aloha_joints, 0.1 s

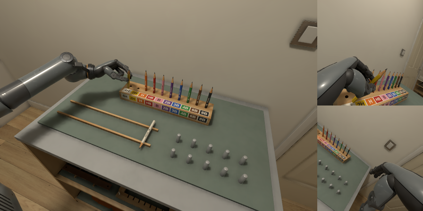R joints 51 92 -31 119 92 -66 22, 565 -279 333, 0 1 -100, 92 38 0, 96, tips 17 -13 122, 29 106 123, 6 107 125, -18 107 121. L joints -6 48 12 101 113 -39 -3, 581 356 156, 35 -84 -42, -92 -22 -33, 6, tips 17 -36 123, 24 -58 125, 6 -58 125, -13 -42 57. Torso joints 644. Base. Camera 209 -131 562, 56 46 -69, 66 -75 4
[-0.097, 0.846, 0.210, 1.758, 1.964, -0.679, -0.051, 0.06, 0.017, -0.036, 0.123, 0.024, -0.058, 0.125, 0.006, -0.058, 0.125, -0.013, -0.042, 0.057, 0.886, 1.609, -0.547, 2.070, 1.602, -1.153, 0.383, 1.00, 0.017, -0.013, 0.122, 0.029, 0.106, 0.123, 0.006, 0.107, 0.125, -0.018, 0.107, 0.121, 0.644, 0.000, 0.000, 0.000]

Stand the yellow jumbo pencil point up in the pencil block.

[-0.085, 0.897, 0.132, 1.753, 1.927, -0.476, 0.232, 0.00, 0.018, -0.046, 0.120, 0.024, -0.052, 0.123, 0.006, -0.052, 0.122, -0.013, -0.041, 0.057, 0.889, 1.608, -0.546, 2.068, 1.604, -1.157, 0.382, 1.00, 0.017, -0.013, 0.122, 0.029, 0.106, 0.124, 0.006, 0.107, 0.125, -0.018, 0.107, 0.121, 0.642, 0.000, 0.000, 0.000]
